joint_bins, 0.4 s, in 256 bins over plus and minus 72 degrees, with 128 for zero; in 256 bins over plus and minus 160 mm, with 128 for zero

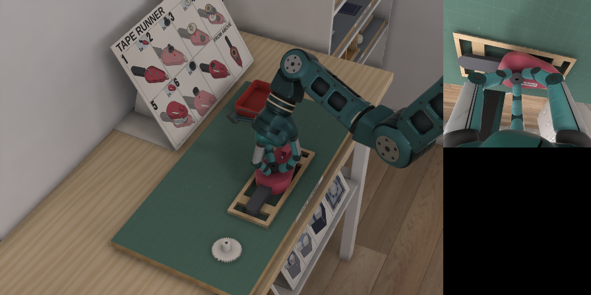R joints 5 20 81 40 -100 95, 497 31 78, 1 -1 -100, -4 -100 1, 22, tips 0 -20 151, 16 10 152, -17 10 151. Torso joints 766. Camera -172 821 1098, 53 -50 -68, -71 -70 -3

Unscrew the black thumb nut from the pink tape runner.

127 132 121 127 117 110 41 128 120 131 139 135 134 118 133 133 128
